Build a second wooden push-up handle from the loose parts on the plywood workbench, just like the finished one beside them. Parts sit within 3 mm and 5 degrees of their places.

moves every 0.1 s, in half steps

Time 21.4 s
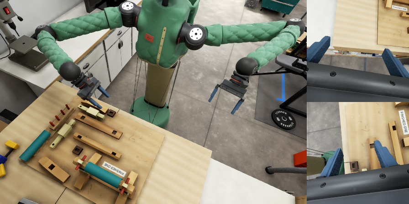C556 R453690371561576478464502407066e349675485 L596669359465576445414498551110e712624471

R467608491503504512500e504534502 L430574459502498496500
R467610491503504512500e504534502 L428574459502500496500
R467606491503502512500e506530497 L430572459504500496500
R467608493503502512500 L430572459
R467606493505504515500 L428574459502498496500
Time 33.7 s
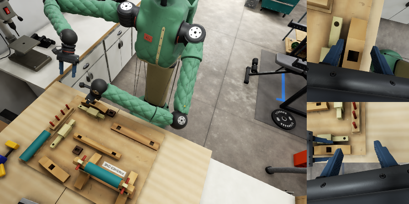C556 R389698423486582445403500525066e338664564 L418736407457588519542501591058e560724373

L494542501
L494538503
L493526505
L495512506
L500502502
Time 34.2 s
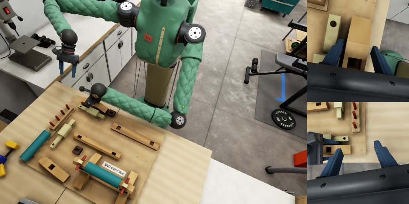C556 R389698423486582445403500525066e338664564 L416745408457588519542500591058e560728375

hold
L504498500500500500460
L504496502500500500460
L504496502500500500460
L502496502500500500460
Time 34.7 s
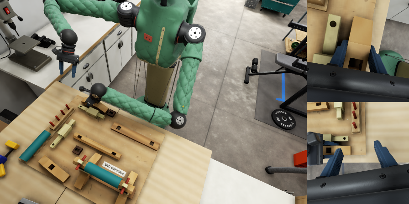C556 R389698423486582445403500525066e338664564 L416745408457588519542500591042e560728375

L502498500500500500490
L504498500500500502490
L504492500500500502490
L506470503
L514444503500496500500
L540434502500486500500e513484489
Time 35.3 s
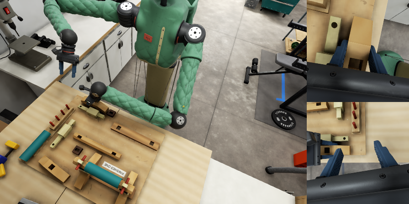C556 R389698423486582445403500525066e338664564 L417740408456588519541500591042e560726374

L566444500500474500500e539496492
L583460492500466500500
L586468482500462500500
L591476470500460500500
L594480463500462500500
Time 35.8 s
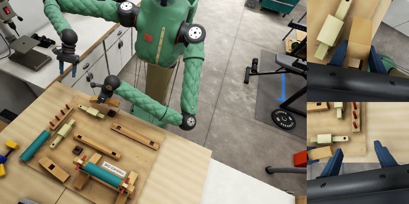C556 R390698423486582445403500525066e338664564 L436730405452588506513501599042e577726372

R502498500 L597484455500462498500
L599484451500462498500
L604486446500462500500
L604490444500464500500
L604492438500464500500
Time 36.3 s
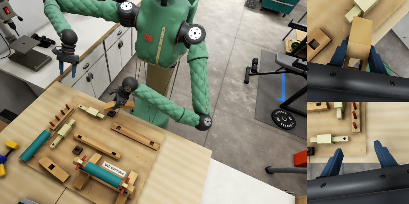C556 R389698422486582445403500525066e338664564 L461727391453588490479500598042e602725373

L601492435500464498500
L599496433500464498500
L595498433500466500500
L593498430498466500500
L593500426498464500500
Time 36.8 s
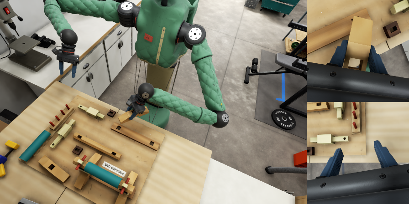C556 R389698422486582445403500525066e339664564 L486727374459588476450500587042e627721377

L590502424500464500500
L590504420500462500500
L582506421500462498500
L576508421500462498500
L566510420500462500500
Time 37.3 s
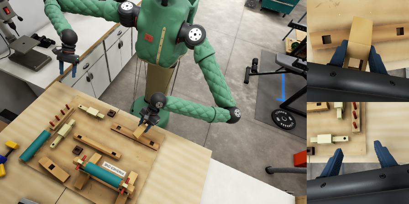C556 R390698423486582445403500525066e339664564 L507729353469588464424500566042e644717383

L558512421498462500500
L546518420498464500500
L533522423500470500500
L521530444500482500500
L510532475500492500500
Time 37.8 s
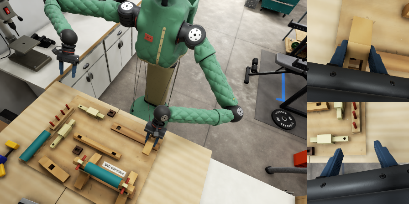C556 R389698422486582445403500525066e339664564 L517735334480588457410500543042e647717386

L505524494
hold
hold
hold
L502504500
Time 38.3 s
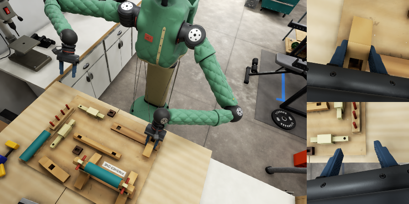C556 R389698423486582445403500525066e339664564 L517738333481588457409500542042e647718386

L502512500498500500500
L502514502
L504510502
L504506502
L504504502
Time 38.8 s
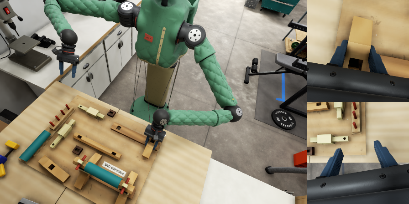C556 R389698422486582445403500525066e339664564 L517741333481588456409501541042e648719387

L502502502
hold
hold
hold
L504508500
L504518502
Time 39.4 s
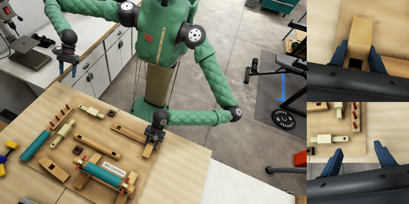C556 R389698422486582445403500525066e339664564 L517743333481588456409501542042e648720387

L504516502
L504506500500500502516
hold
L504500500500500500500
hold
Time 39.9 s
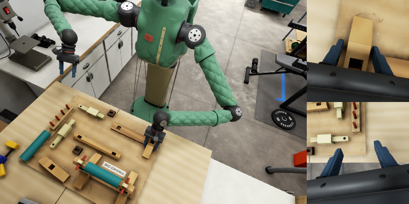C556 R389698423486582445403500525066e339664564 L517745333480588456409500542058e648721388

R502498496500498500500 L502494502
R503504472500490500500 L507476513
R503512444500482500500 L514452523
R504522416500474500500 L530434525498504502500
R503526402500470502500 L544430518496508502500
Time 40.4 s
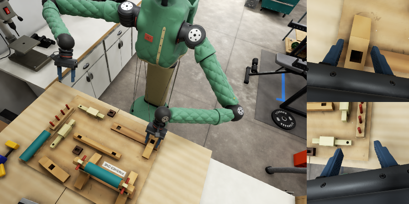C556 R389701412493583444401500514066e337666556 L519738336480587456409500542058e651717388

R504526394500468502500e494522399 L566428508494512503500e567444518
R504526394500468500500 L578428501493516505500e584434530
R504524396500468500500 L585430498491516505500e587430538
R504526398500470502500 L580436500491516505500
R502526398500470502500 L566446498493514505500
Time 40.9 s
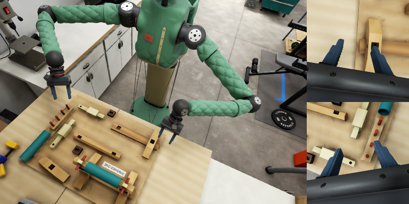C556 R390709385508583445401500485066e337671532 L538721337471583453416501553058e672700397

R500528396500470500500 L548458499496512504500
R500528398498470500500 L524478500
R498528397498470500500e522522392
R498528397500470500500
R498524397500470500500
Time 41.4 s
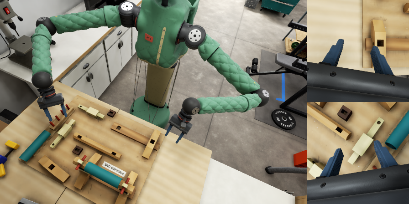C556 R389717357523583450409500459066e341677507 L544715336467582453418500558058e680693402

R501526400500470502500
R499526400500470502500
R499526401500470502500
R499526401500470500500
R499528401500470500500
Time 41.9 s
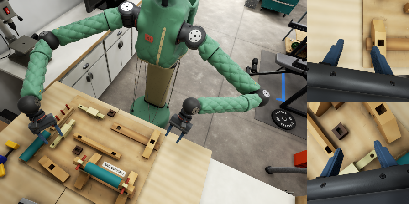C556 R390725331535584458423500436066e352683480 L544715336467582453418500558058e680693402

R497528399500470500500
R497526401500470502500
R497524405500470502500
R497518427498476502500
R499512452498482502500
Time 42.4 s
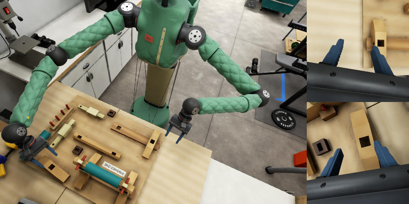C556 R389732306545584470443501418066e373685451 L544716336467582453418500558058e680693402

R496504478
R498498496500496500500
R495496506500500500500
hold
hold
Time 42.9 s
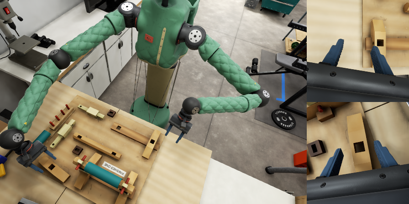C556 R389733302546584471447500415066e377685446 L544715337467582453418500558058e680693402

hold
L500498502
L498498502
hold
hold
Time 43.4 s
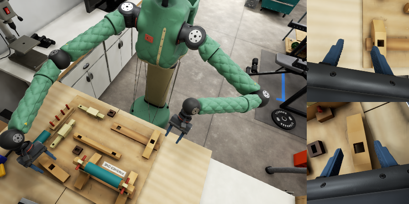C556 R389733302546584471447500415066e377685446 L544716336467582453418500558058e680693402

hold
L500496504
R502506504
R502522502
R504538500
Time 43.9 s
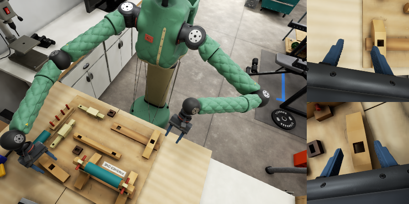C556 R389737302546584471447500415066e378686446 L544716336467582453418500558058e680693402

R504542500
R506538499500500502500
R510530499
R512518499
hold
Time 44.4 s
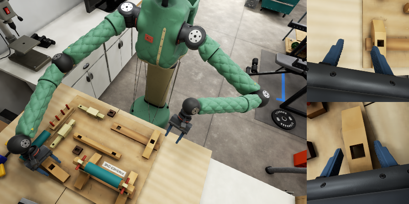C556 R391745301545584472447500415066e380690444 L544716336467582453418500558058e680693402

hold
R498496504498500500460
R498498504498500500460
R500498504500500500460
R500496504500500500460
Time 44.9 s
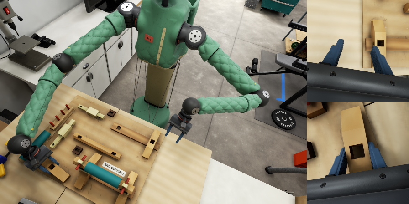C556 R391745301545584471447500415042e380690444 L544716336467582453418500558058e680693402

R500496504500500500490
R500496504500502500490
R500492504500502500490
R501468508
R505442515500502500500
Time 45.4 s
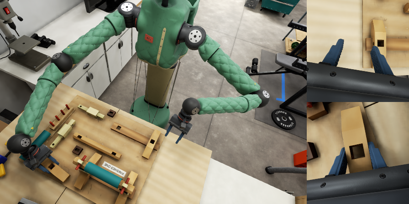C556 R392742301545584471446500416042e380689445 L544716336467582453418500558058e680693402

R520436538500510500500
R538446564500520500500
R553458577498530500500e437494572
R561466580498534498500e445492567
R571474581500536498500e454488562
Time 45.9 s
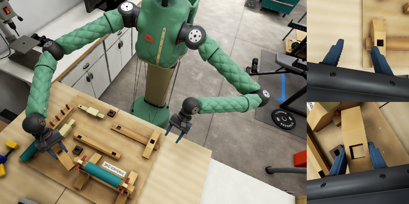C556 R403731317537584461428499430042e363685463 L544715337467582453418500558058e680693402

R575478579500538498500
R579482576500536498500
R577484576500534498500
R579488576502534500500
R581488576500534500500
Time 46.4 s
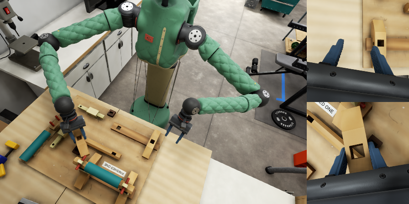C556 R424728336523584451410499457042e354681476 L544716336467582453418500558058e680693402

R583490576500534498500
R581492574500534498500
R586496572500536500500
R586498568500536500500
R585500562502536498500e524516462
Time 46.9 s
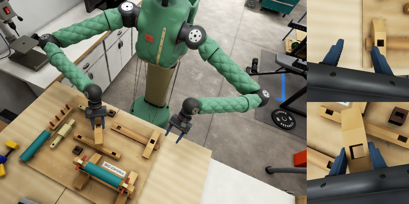C556 R445727354507584446401499486042e354682476 L544716336467582453418500558058e680693402

R583504560502538498500e531518453
R573506553500540500500e535520447
R564508544500540500500e540522443
R557508534500540500500
R546510522500538500500
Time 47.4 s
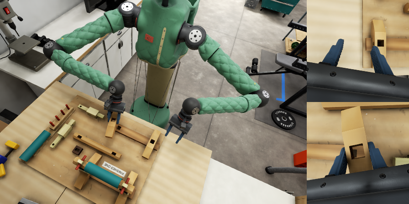C556 R463730365488584447402500521042e362687464 L544716336467582453418500558058e680694402

R535518507500536500500
R525524494500534500500
R515532491500524500500
R505536494500510500500
R498526500
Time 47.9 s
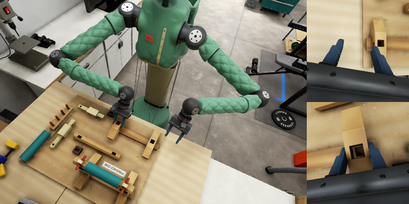C556 R467738363478584451409500541042e371694455 L544716336467582453418500558058e679694402

hold
hold
hold
hold
hold
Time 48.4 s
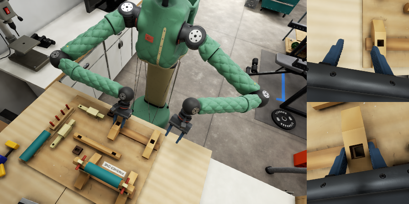C556 R467738363478584451409500541042e372695455 L544716336467582453418500558058e680694402

R498496502
hold
hold
R498496504
hold
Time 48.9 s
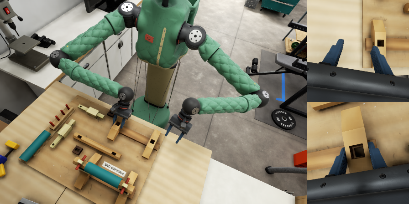C556 R467738363478584451409500541042e371695455 L544716336467582453418500558058e679694402

hold
R502504504498502500500
R502512504
R502514504
R500508504
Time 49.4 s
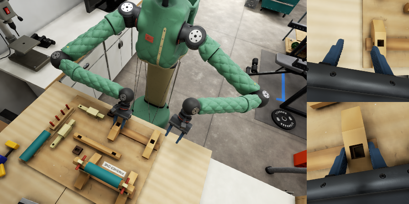C556 R467741363478584451409500541042e372696456 L544716336467582453418500558058e679694402

R500506504
R498504504
hold
R500498504
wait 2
R500508502
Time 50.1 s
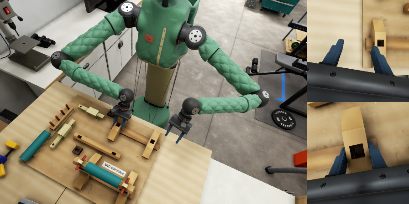C556 R467742363478584451409500541042e372697456 L544716336467582453418500558058e679694402

R500518502e504506496
R500514504
R498504504500500500516
hold
hold
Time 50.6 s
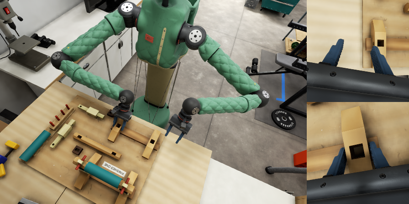C556 R467745363478584451409500541057e372698456 L544716336467582453418500558058e679694402

hold
R502494504 L504496502
R506474517 L528490501500494500500
R511452529498498500500 L557482497500488500500
R509440533496488500500 L585476494498484500500
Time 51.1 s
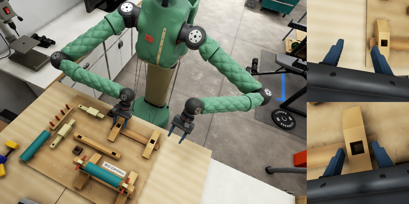C556 R469741365478584450409500541058e371696456 L550715335469582452416500554058e684690405

R499448530496478500500 L597472493498484502500
R486462521496468498500 L603472492500482500500
R474476516496462498508 L599472491500482500500
R465484513494460497500e452476562 L579478491500484500500
R458486514494462497500 L557484493500488500500
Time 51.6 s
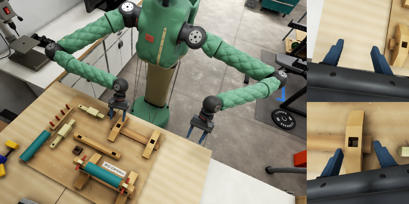C556 R465732371494582443401502514066e361690468 L574709333476582448409500541058e699669421

R454486518494462497500 L530490497
R452490522494460497500
R448490523494460497500
R445492525494462495500
R443494527494462495500e462476585
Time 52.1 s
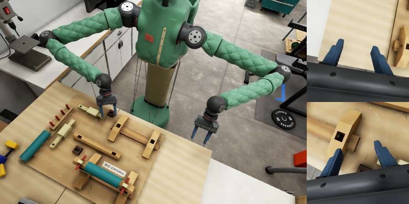C556 R453730375516579441402504480066e348685490 L578708332477582447408500539058e701664424

R439496528494460497500e466472583
R439496528494460497500e473474576
R439500528494460497500e477476570
R441504529494460497500
R443504527494460497500
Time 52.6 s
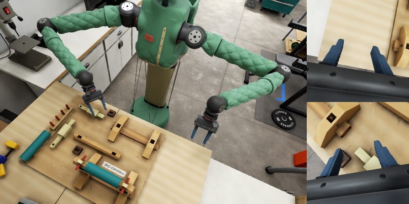C556 R437730382538576446415504447066e340678512 L578708332477582447408500539058e701664424

R447508527494460497500
R451508526494460497500
R455510526494460499500
R462512522494462499500
R468516521494460497500
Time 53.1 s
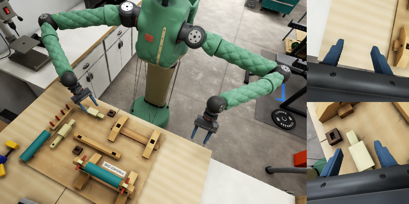C556 R425733387555573459438502421066e339678523 L578708332477582447408500539058e701664424

R476518520496462498500
R483512514496470498500
R489508511496478500500
R495504508496488500500
R500500504
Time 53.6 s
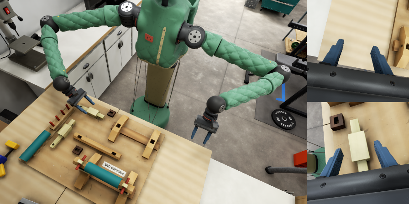C556 R421737390565570471458500409066e339682523 L578708332478582447408500539058e701664424

hold
hold
hold
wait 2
L499496506
hold
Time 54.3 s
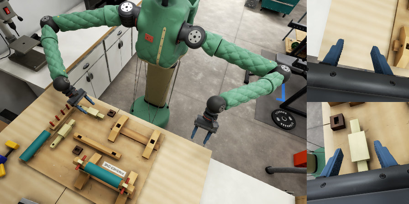C556 R421737390565570471459500409066e339682523 L578708332478582447408500539058e701664424

hold
hold
R502516502
R506534501e506512476 L498496502
R510544499502498500500
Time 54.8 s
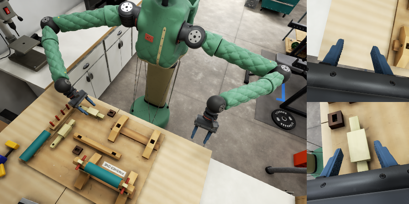C556 R422741390565570471459500409066e339683522 L578708332477582447408500539058e701664424

R513540495
R515534495500500502500
R514524497
R510510501
hold
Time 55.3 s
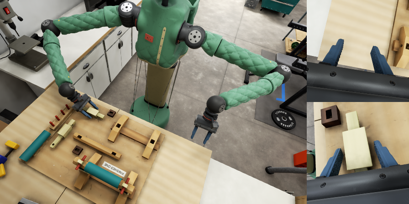C556 R426748388564571471459500409066e340686519 L578708332478582447408500539058e701664424

hold
R498498502500500500460
R498498502500500500460
R500498502500500500460
R500498502500500500460
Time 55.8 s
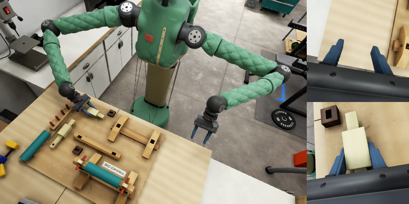C556 R425748388564571471459500409042e340686519 L578708332478582447408500539058e701664424

R500498504500500500460
R500498504500500500490
R500486504500500500490
R500466502500500500490
R498454502
R498456502
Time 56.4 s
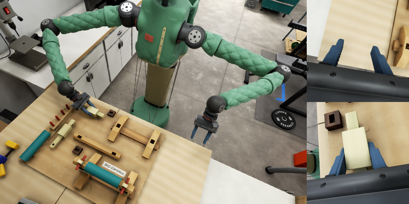C556 R425743388564571471459500409042e340685519 L578708332478582447408500539058e701664424

R500468504
hold
hold
hold
hold
hold
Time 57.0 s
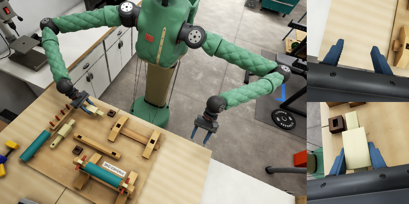C556 R425740388564571471459500409042e340683519 L578708332478582447408500539058e701664424

R504482500495494508500
R512466497493488515500
R523452492492482523500
R529450489491478527500e505466442
R538450483489476531500
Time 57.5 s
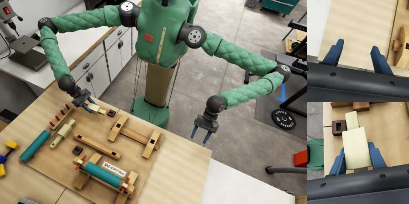C556 R429732386557578474470490405042e340678513 L578708332478582447408500539058e701664424

R546452480487476531500
R552456477489478529500
R559458473489478529500
R563462472489478529500
R569466468487478531500e536464399
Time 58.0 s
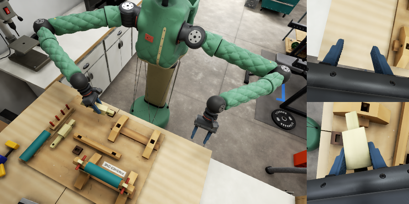C556 R444722379539589476495476403042e345670493 L578708332478582447408500539058e701664424

R573470467487478531500e542464395
R578472465489476529500e551462390
R580474463489476529500
R580476461487478529500
R582478460487478531500
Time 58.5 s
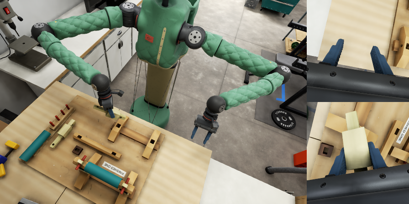C556 R464715369520594472522468408042e357660468 L578708332478582447408500539058e701665424

R584482462489478529500
R586484460489476529500
R584488462487476529500e585462404
R582486460487478531500
R582490462487478531500
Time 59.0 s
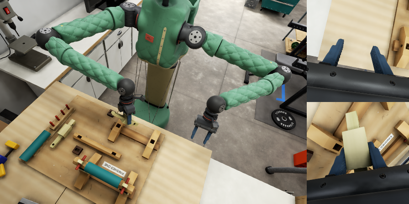C556 R485712358501594465549469418042e377649443 L578707332478582447408500539058e701664424

R580492463487478531500
R574494465487478529500
R569494466489476529500
R567498468489476529500
R561498470487478529500
